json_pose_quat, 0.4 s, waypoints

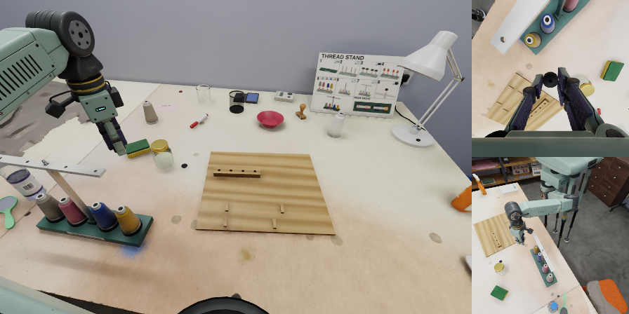R 685 220 1016, 1 0 -100, 88 48 0, 26. Base. Camera 238 -12 1347, 73 -11 -67, -15 -99 0
{"arm": {"position": [0.685, 0.220, 1.016], "rotation": [0.004, 0.508, 0.861, 0.001], "gripper": 0.026}, "base": [0.000, 0.000, 0.000]}

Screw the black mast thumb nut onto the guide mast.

{"arm": {"position": [0.658, 0.312, 1.053], "rotation": [0.002, 0.442, 0.897, 0.001], "gripper": 0.000}}
